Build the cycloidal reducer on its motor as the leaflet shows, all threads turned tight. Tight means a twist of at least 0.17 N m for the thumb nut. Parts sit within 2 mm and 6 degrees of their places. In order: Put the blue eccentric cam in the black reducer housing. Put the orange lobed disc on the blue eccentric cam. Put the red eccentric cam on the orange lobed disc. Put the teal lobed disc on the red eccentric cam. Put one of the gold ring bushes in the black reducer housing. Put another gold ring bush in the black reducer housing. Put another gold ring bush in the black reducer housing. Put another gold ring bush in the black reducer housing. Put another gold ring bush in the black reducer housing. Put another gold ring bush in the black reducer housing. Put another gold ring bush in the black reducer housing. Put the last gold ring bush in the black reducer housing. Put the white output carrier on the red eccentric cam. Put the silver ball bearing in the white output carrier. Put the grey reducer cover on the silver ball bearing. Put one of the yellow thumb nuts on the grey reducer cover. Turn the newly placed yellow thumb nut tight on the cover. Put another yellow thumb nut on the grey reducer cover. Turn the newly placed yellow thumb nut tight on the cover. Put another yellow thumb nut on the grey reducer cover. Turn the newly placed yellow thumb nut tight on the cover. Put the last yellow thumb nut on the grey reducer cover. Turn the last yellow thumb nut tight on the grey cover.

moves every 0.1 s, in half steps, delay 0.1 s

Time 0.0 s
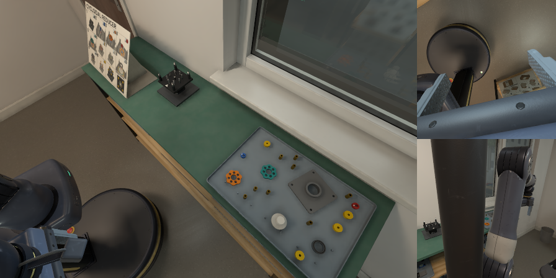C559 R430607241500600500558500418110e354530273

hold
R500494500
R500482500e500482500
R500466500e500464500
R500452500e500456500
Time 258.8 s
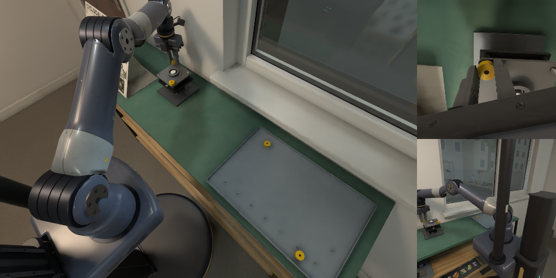C559 R448645437500600500586500448023e433565356

R499498497500616500500
R499498497501608498510
R499498497501566498507
R499498497500514500500
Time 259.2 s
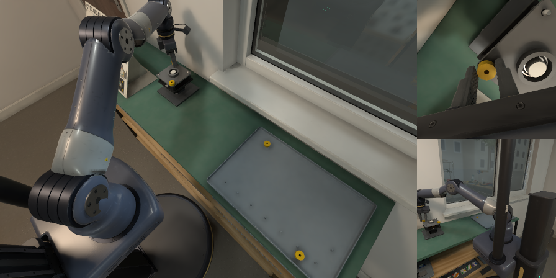C559 R447645437500600500522500402031e433565356

R502498497500454500500
R502498497500408500500
R499496497500388500500
R499496497500382500500
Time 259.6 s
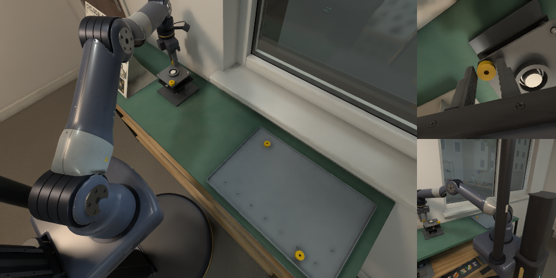C559 R448645437500600500560500420030e433565356

R499498497500384500500
R499498497500384500500
R499498497500384500500
R499498497500382500500
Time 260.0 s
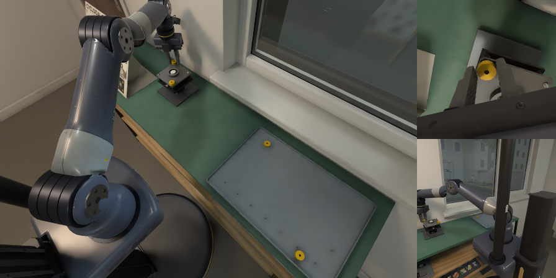C559 R447645437500600500600500496030e433564356

R499498497500384500500
R499498497500384500500
R499498497500384500500
R499498497500382500500
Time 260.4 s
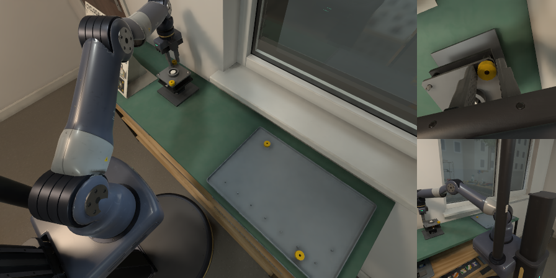C559 R447645437500600500567500574030e433564356

R499498497500384500500
R501498496500384500500
R501498496500384500500
R501496498500392500500
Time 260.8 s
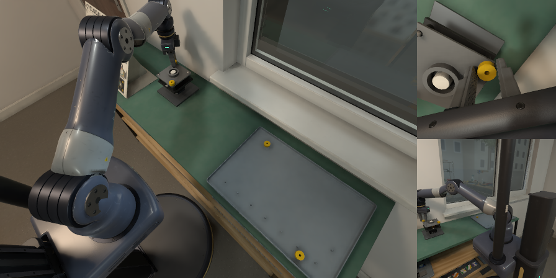C559 R447645437500600500486500599030e433564356

R501496498500432500500
R499498497501474498500
hold
hold
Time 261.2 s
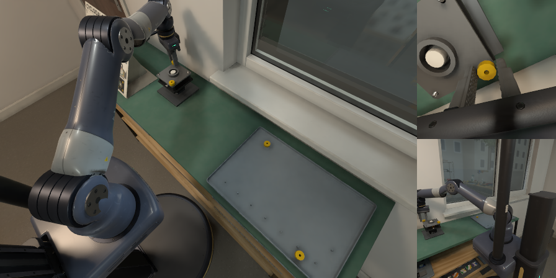C559 R447645437500600500447500585030e433564356

R499498497500550500489
R499498497502600501500
R499498497502616501500
R501498498500616500500
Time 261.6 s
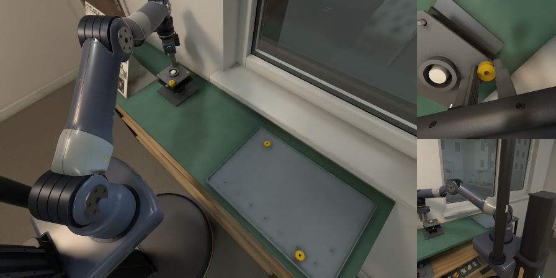C559 R447645437500600500491500600023e433564356

R499498497500618500500
R501498496500616500500
R501498496500616500500
R501498496500616500500
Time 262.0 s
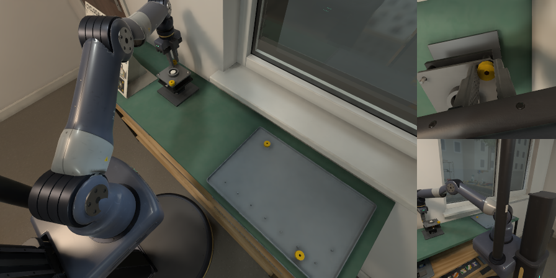C559 R447645437500600500571500571023e433564356

R501498496500618500500
R501498496500616500500
R501498496500618500500
R499498494500616500500
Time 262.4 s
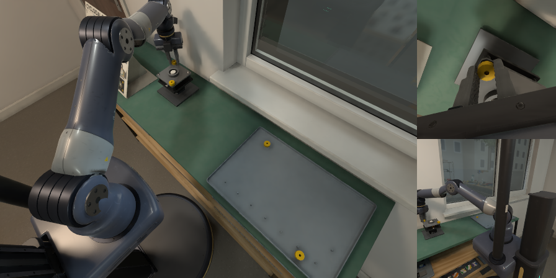C559 R448645437500600500599500490023e433565356

R499498494502616501500
R499498494502618501500
R498498496500616500500
R498498496500608500510
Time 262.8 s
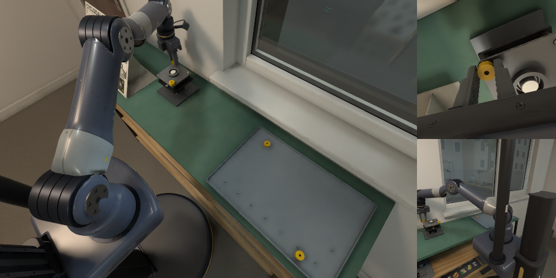C559 R448645437500600500555500417023e433564356

R498498496500566500507
R499498497500514500500
R499498497500454500500
R499498497499408502500
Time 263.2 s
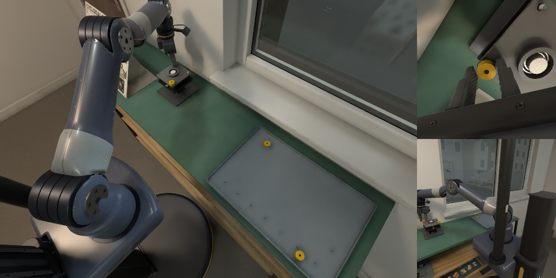C559 R447645437500600500525500403030e433564356

R499498497499386502500
R502498497500382500500
R499498497500384500500
R499496497500386500500
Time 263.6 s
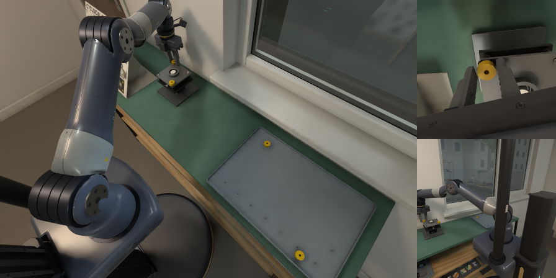C559 R448645437500600500589500454030e433565356

R499498497500384500500
R499498497500384500500
R499498497500384500500
R499498497500382500500
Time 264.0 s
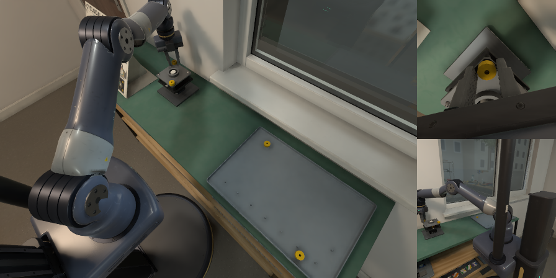C559 R447646437500600500592500538030e433565356

R499498497500382500500
R499498497500384500500
R499498497500384500500
R501498496500384500500
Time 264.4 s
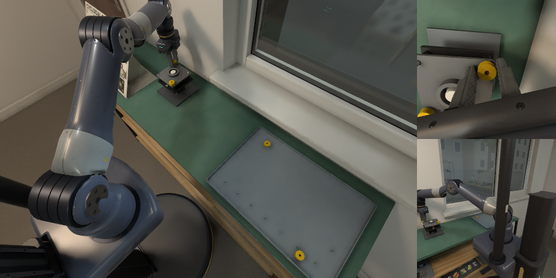C559 R447646437500600500529500596030e433564356

R501498496500384500500
R499496497500400500487
R499496497500478500500
R499498497500564500500
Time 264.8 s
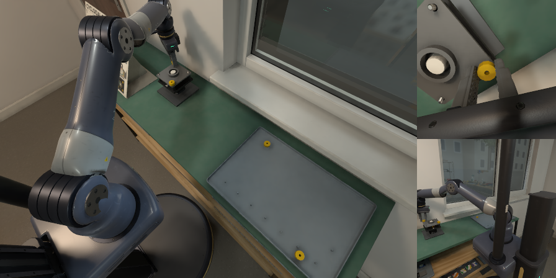C559 R447645437500600500457500590023e433564356

R501498498500606500500
R501498498500614500500
R501498498501612498493
R501498496501612498504
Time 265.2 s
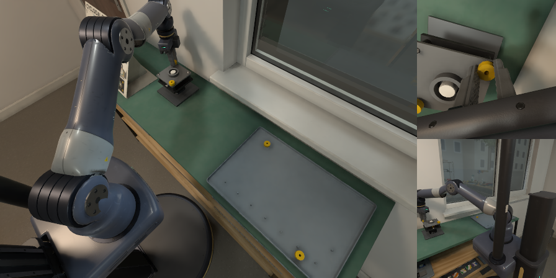C559 R447645437500600500531500595022e433565356

R501498496500612500500
R501498496500612500500
R501498496500614500500
R501498496500612500500
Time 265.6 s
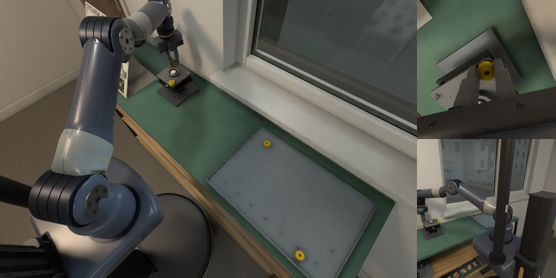C559 R447645437500600500592500540022e433565356

R501498496500612500500
R499498494500612500500
R499498494500612500500
R499498494500604500510
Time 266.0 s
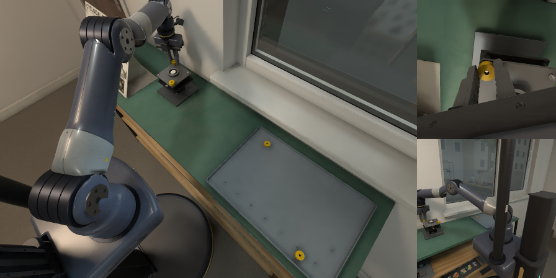C559 R448646437500600500590500457022e434565356

R499498494500564500507
R498498496500522500500
hold
hold
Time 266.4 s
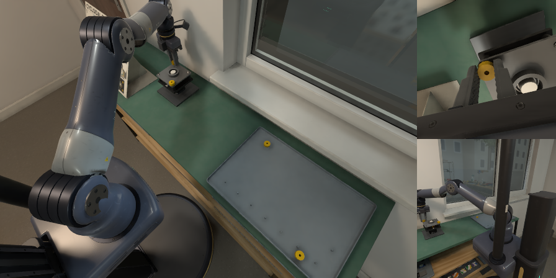C559 R448646437500600500567500425022e434565356

hold
R499498497500492500500
R499498497500454500500
R499498497500412500500
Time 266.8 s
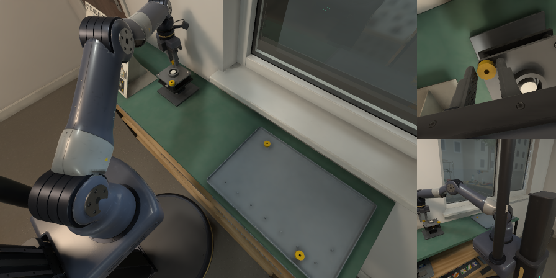C559 R447646437500600500572500430029e433565356

R499498497500394500500
R499498497500390500500
R499498497500390500500
R499498497500390500500
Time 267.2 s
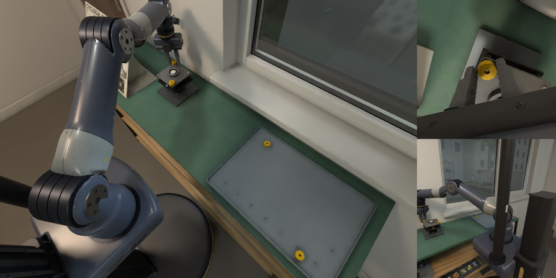C559 R447646437500600500600500502029e433565356

R499498497500390500500
R501498496500390500500
R502496497502390501500
R501496498502398501487
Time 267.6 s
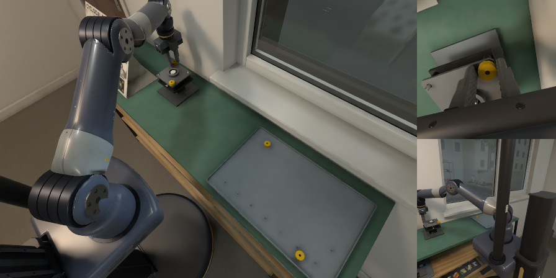C559 R447646437500600500566500575029e433565356

R499498497500436500500
hold
R499498497500496500500
hold
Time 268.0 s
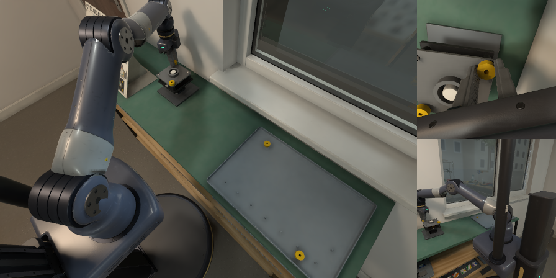C559 R448645437500600500533500594024e433564356

hold
R499498497500500500490
hold
R498498496
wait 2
R498500496500542500500
R498500496500584500500
R498500496500598500500
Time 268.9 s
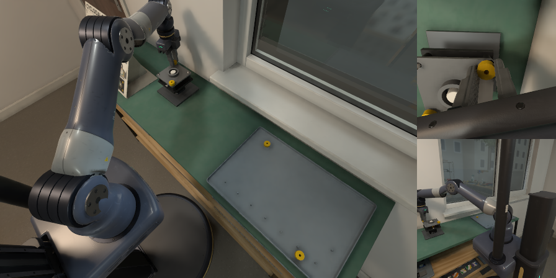C559 R448645437500600500552500586024e433564356

R498500496500598500500
R498500496500600500500
R498500496500594500500
R499498494500560500500
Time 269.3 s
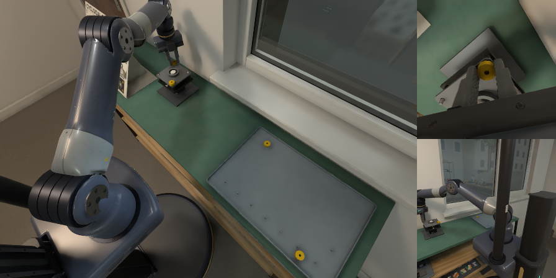C559 R447646437500600500595500530024e433564356

R498498496500524500500
hold
R498498496500502500504
hold
R498498496500510500500
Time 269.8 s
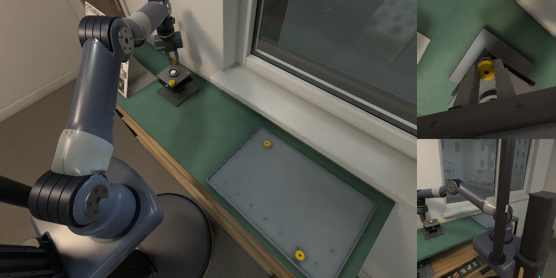C559 R448646437500600500599500513022e433564356

R498498496500550500500
R498498496502594501500
R498498496502614501500
R498498496501612503490
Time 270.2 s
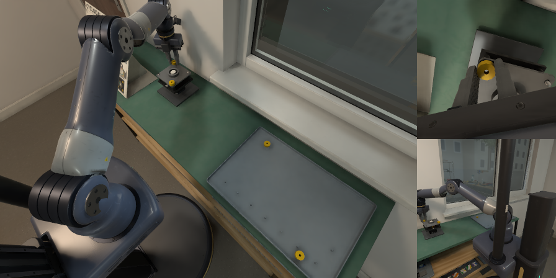C559 R448646437500600500595500468024e433564356

R499498497499570502490
R499498497500526500500
hold
R499498497
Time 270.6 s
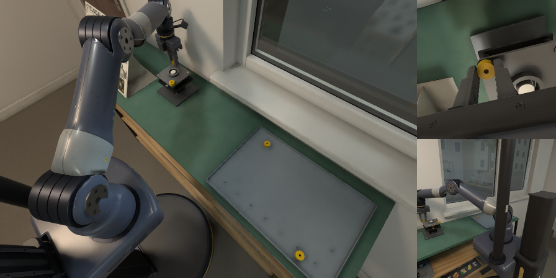C559 R447646437500600500573500432023e433564356

hold
hold
R499498497500500500510
R499498497500500500507
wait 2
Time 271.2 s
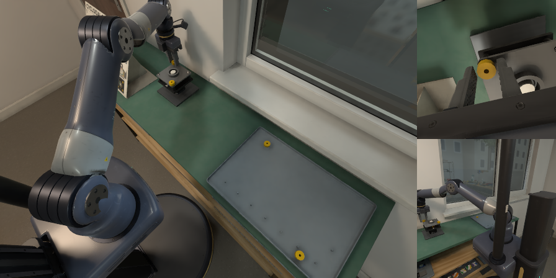C559 R447646437500600500573500432030e433564356

R501498498500478500500
R501498498500438500500
R499498497500410500500
R499498497500402500500
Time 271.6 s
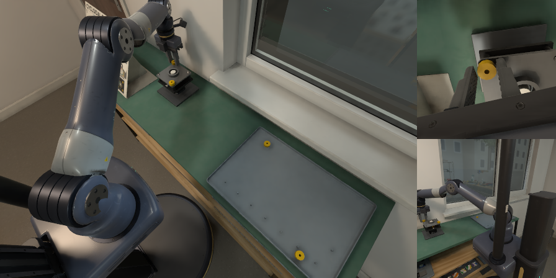C559 R447646437500600500586500449030e433565356

R499498497500400500500
R499498497500400500500
R499498497500422500487
R499498497500464500500
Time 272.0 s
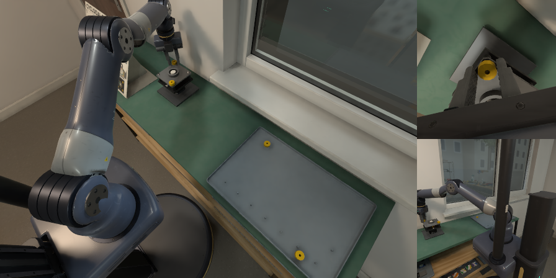C559 R447646437500600500598500522030e433564356

hold
hold
hold
hold
R498498496500548500490
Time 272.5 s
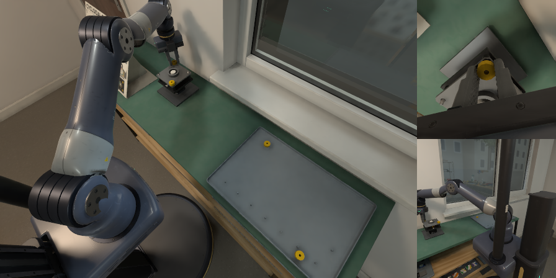C559 R448646437500600500593500537024e433564356

R498498496502596501500
R498498496502616501500
R498496496500610500500
R498496499500570500500
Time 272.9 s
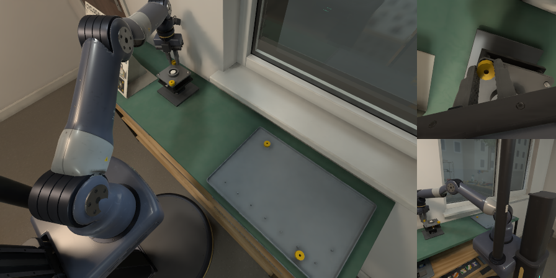C559 R448646437500600500596500473023e433564356

R498498499502530501500
R499498497502510501490
hold
hold
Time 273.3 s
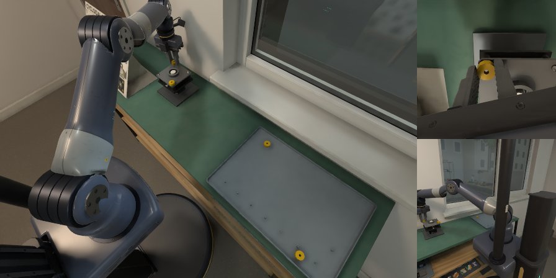C559 R448646437500600500589500454024e433564356

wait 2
R499498497500552500500
R499498497500600500500
R499498497502616501500
R499498497502608501500
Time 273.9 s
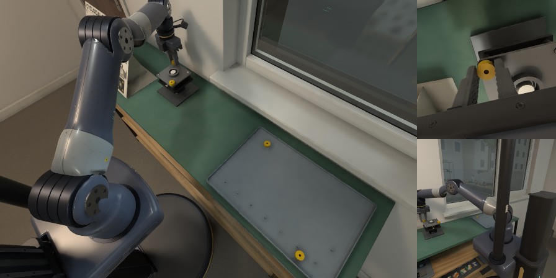C559 R447646437500600500567500425024e433564356

R499496497500568500500
R501496498500528500490
R502496497500508500490
R502498497500502500490
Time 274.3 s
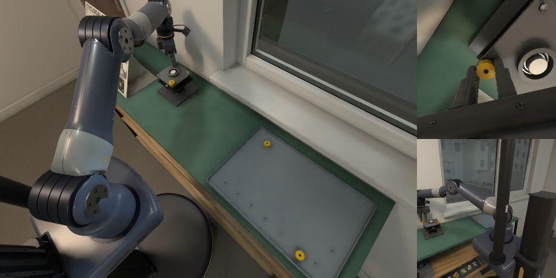C559 R447646437500600500522500402024e433564356

hold
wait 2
R502498497500502500510
R502498497500502500506
R499498497
